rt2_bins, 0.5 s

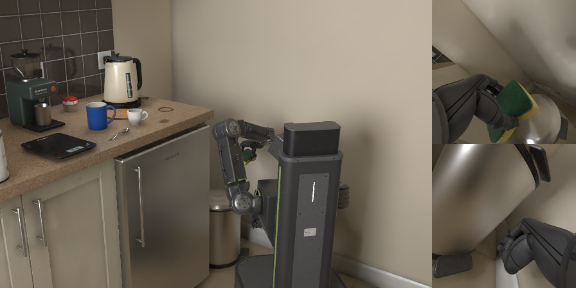R 563 23 199, 29 17 -94, 82 46 34, 0, tips 18 37 68, 14 40 105, 5 36 63, -8 34 56, -19 32 50. L 513 92 637, 25 18 -95, -78 -54 -31, 47, tips 13 -7 105, 17 -68 106, 3 -67 105, -11 -64 102, -23 -64 91. Camera -1706 630 1512, 93 -16 -34, -17 -99 1

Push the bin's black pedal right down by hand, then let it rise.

0 128 128 104 128 128 128 255 128 128 128 128 128 128 128 128 128 128 128 128 128 128 128 127 128 104 128 128 128 153 128 128 128 128 128 128 128 128 128 128 128 128 128 128 128
